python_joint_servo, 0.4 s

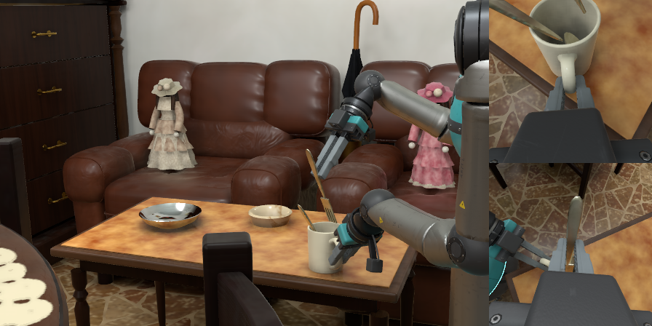R joints -1 37 11 119 74 -88 -43, 365 -197 675, 33 59 -73, 88 -48 1, 10. L joints -2 -1 -47 93 0 -46 -4, 318 -170 497, 47 -55 -69, -76 -65 0, 14. Torso joints 22. Camera -9 1113 1007, 38 -90 -22, -93 -38 -3
right.servo_j([-0.019, 0.650, 0.187, 2.079, 1.292, -1.530, -0.753])
right.gripper.move(0.010)
left.servo_j([-0.041, -0.017, -0.820, 1.623, 0.005, -0.798, -0.062])
left.gripper.move(0.014)
torso.move(0.022)

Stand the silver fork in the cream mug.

right.servo_j([-0.084, 0.606, 0.172, 2.011, 1.230, -1.468, -0.862])
right.gripper.move(0.000)
left.servo_j([-0.042, -0.016, -0.820, 1.626, 0.007, -0.800, -0.062])
left.gripper.move(0.001)
